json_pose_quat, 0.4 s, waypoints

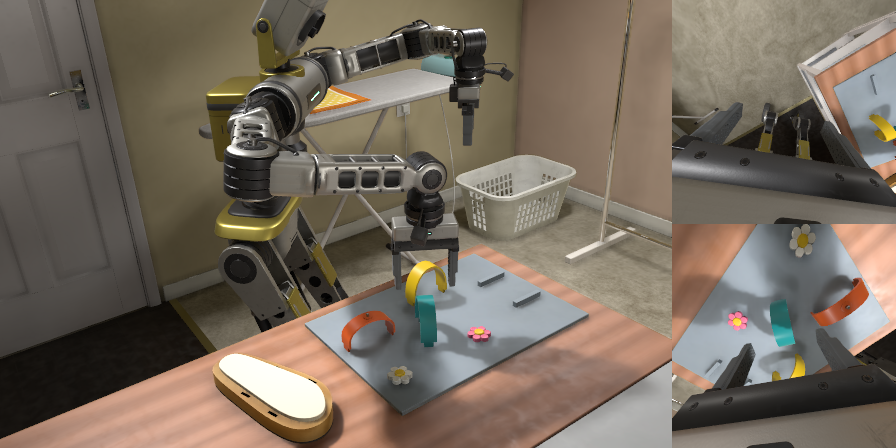R 399 -388 127, 0 0 -100, -97 -23 1, 86. L 456 99 248, 0 0 -100, 0 -100 0, 110. Base. Camera 501 -1389 733, -23 87 -43, 97 22 -7
{"right": {"position": [0.399, -0.388, 0.127], "rotation": [0.003, 0.783, -0.622, -0.001], "gripper": 0.086}, "left": {"position": [0.456, 0.099, 0.248], "rotation": [0.000, 1.000, 0.000, 0.000], "gripper": 0.110}, "base": [0.000, 0.000, 0.000]}

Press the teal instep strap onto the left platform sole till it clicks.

{"right": {"position": [0.400, -0.388, 0.120], "rotation": [0.002, 0.783, -0.622, 0.000], "gripper": 0.056}, "base": [0.000, 0.000, -0.001]}
